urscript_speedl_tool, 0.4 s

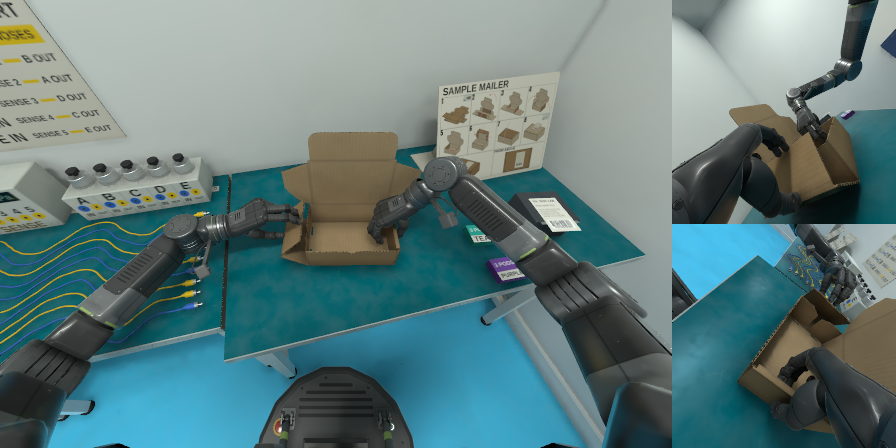R 139 532 370, 9 100 1, -99 9 -4, 23, tips 15 27 125, 23 65 125, 6 66 125, -11 40 66, -21 39 60. L -118 483 366, 74 62 27, -61 78 -13, 58, tips 12 -8 124, 24 -82 126, 6 -81 125, -10 -41 62, -22 -40 56. Base. Head 0 47. Camera 570, 0 79 61, 100 0 0

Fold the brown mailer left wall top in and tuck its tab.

speedl(in_tool([-0.005, -0.015, 0.005, 0.04, -0.01, 0.01]), a=5) # right
rq_move(239) # right
set_thumb([-0.002, 0.001, -0.001]) # right
set_index([0.000, 0.000, 0.000]) # right
set_middle([0.000, 0.000, 0.000]) # right
set_ring([0.003, -0.001, 0.000]) # right
set_little([0.000, 0.000, 0.000]) # right
speedl(in_tool([-0.013, 0.001, -0.035, -0.02, -0.03, 0.00]), a=5) # left
rq_move(131) # left
set_thumb([0.000, 0.000, 0.000]) # left
set_index([0.000, 0.001, 0.000]) # left
set_middle([0.000, 0.002, 0.000]) # left
set_ring([0.000, 0.000, 0.003]) # left
set_little([0.000, 0.000, 0.003]) # left
set_base([0.000, -0.001, -0.004])
set_head([0.00, 0.00])
